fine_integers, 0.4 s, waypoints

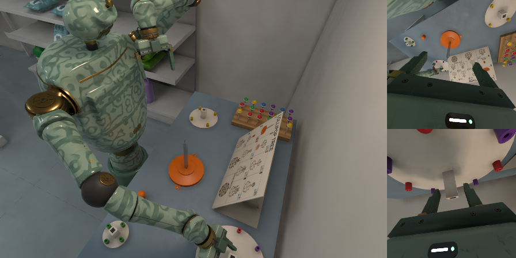R 712 -302 59, 70 0 -71, 0 100 0, 56. L 242 98 430, 27 -21 -94, 59 81 0, 110. Base. Camera 658 -499 892, -27 61 -74, 91 41 1
71219,-30239,5868,-23,23609,41,5606,24225,9759,42983,8691,26671,-1604,11000,0,0,0

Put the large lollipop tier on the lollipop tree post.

72329,-30251,4769,-11,23554,28,5606,24255,9708,43009,8693,26673,-1611,11000,30,-3,-3
